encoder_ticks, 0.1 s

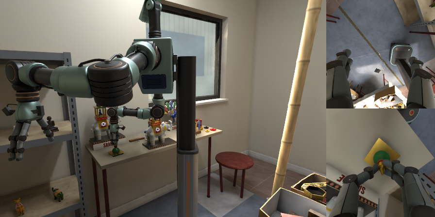R joints -5 2 101 2 -95 -83, 389 -246 83, 0 0 -100, 12 99 0, 8, tips 0 -12 144, 12 13 145, -12 13 146. L joints 1 72 113 -107 97 -68, 405 449 338, 1 -1 -100, 0 -100 1, 126, tips 0 75 145, 12 -74 147, -12 -74 147. Torso joints 887. Base. Camera -54 976 550, 7 -98 -17, -100 -7 -2
1988,2068,3192,2065,966,1103,8,0,-12,144,12,13,145,-12,13,146,2055,2863,3338,835,3153,1279,126,0,75,145,12,-74,147,-12,-74,147,887,0,0,2048

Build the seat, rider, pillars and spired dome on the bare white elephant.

1987,2064,3190,2061,966,1452,0,0,9,133,12,-4,138,-12,-4,139,2058,2859,3337,832,3157,1278,126,0,75,145,12,-74,147,-12,-74,147,887,0,0,2048
